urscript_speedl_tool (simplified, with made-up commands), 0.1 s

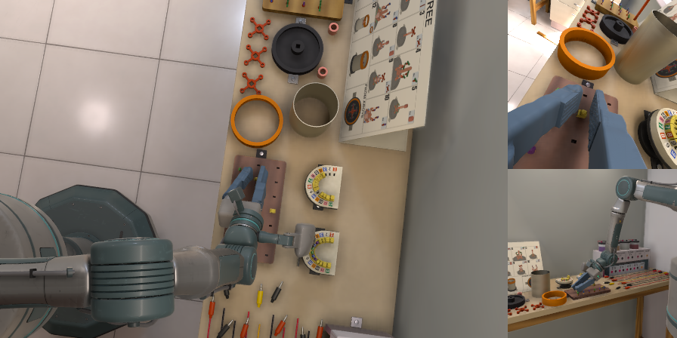R 30 1259 153, 21 59 78, 98 -16 -14, 15. Base. Camera 1301, 1 99 13, 100 -1 0

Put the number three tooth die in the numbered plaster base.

speedl(in_tool([-0.016, -0.006, 0.013, 0.00, 0.00, 0.00]), a=5)
rq_move(212)
set_base([0.000, 0.000, 0.00])
